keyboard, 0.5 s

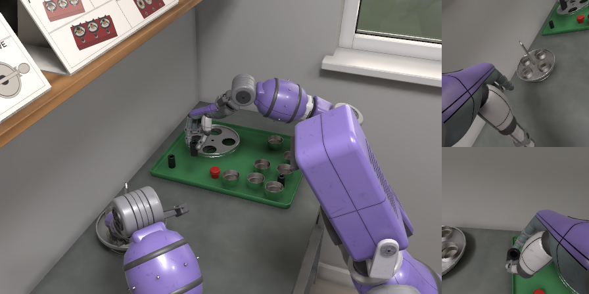R -82 772 1146, -27 91 -33, -78 0 63, 9, tips 15 30 124, 15 63 125, 6 45 63, -10 43 56. L -183 726 685, -1 100 0, 51 0 -86, 66, tips 15 9 124, 15 -101 125, 6 -44 74, -10 -40 66. Base. Camera 952, 0 57 82, 100 0 0

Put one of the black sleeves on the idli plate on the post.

R> a78 r30 s85 x9
